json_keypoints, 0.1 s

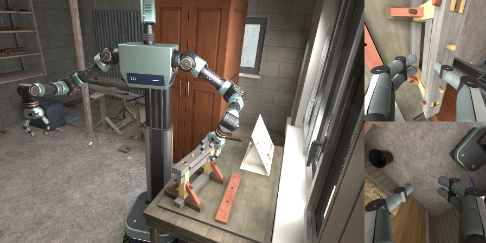R 450 -499 329, 0 0 -100, -67 74 0, 45, tips 0 -31 146, 12 30 147, -12 30 147. L 359 407 282, -16 -40 -90, -30 -85 43, 29, tips 0 24 146, 12 -23 147, -12 -22 147. Base. Camera 1405 489 915, -90 -18 -40, -21 98 3
{"right": {"points": [450.4, -499.1, 449.4, 471.8, -522.9, 329.4, 428.6, -474.9, 329.5], "thumb": [0.0, -31.4, 145.6], "index": [11.5, 30.2, 146.8], "middle": [-11.5, 30.4, 146.8]}, "left": {"points": [378.0, 454.8, 389.9, 351.8, 385.6, 292.2, 366.8, 427.5, 271.0], "thumb": [0.0, 24.1, 146.1], "index": [11.5, -22.5, 146.8], "middle": [-11.5, -22.1, 147.1]}, "base": [0.0, 0.0, 0.000]}

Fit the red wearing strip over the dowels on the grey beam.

{"right": {"points": [451.2, -498.6, 449.1, 472.7, -522.5, 329.1, 429.4, -474.3, 329.2], "thumb": [0.0, -31.5, 145.6], "index": [11.5, 30.3, 146.7], "middle": [-11.5, 30.3, 146.7]}, "left": {"points": [366.3, 481.5, 359.8, 340.2, 402.2, 261.5, 366.5, 487.4, 231.0], "thumb": [0.0, 47.1, 145.6], "index": [11.5, -45.8, 146.7], "middle": [-11.5, -45.5, 147.0]}}
